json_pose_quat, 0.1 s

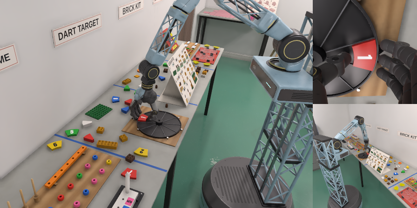R 741 27 32, 6 -2 -100, 93 -36 6, 49, tips 0 -37 175, 30 35 178, 0 35 178, -30 35 177. Base. Camera 706 1174 826, -2 -85 -53, -100 -1 6
{"arm": {"position": [0.741, 0.027, 0.032], "rotation": [0.024, 0.823, 0.567, 0.021], "gripper": 0.049, "thumb": [0.000, -0.037, 0.175], "index": [0.030, 0.035, 0.178], "middle": [0.000, 0.035, 0.178], "ring": [-0.030, 0.035, 0.177]}, "base": [0.000, 0.000, 0.000]}

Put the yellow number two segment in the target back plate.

{"arm": {"position": [0.741, 0.027, 0.041], "rotation": [0.024, 0.822, 0.569, 0.021], "gripper": 0.057, "thumb": [0.000, -0.041, 0.176], "index": [0.030, 0.039, 0.179], "middle": [0.000, 0.039, 0.178], "ring": [-0.030, 0.039, 0.178]}}
